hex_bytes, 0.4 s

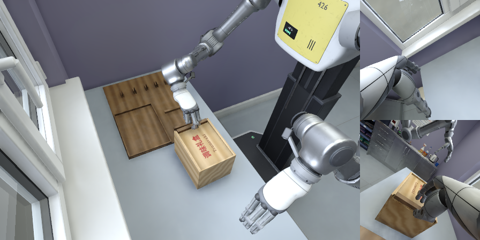R 56 800 666, 12 96 -25, 42 -27 -87, 27, tips 15 29 134, 26 72 136, 7 72 135, -11 43 71. L 216 632 245, 0 100 0, 81 0 58, 104, tips 9 10 133, 25 -112 135, 7 -113 135, -11 -113 131. Base. Camera 964, 0 76 65, 100 0 0

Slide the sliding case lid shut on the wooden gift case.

91E8DD513800800800BF1800800800800800800800800800800800800800800800800800800000800800800800800800800800800800800800800800800
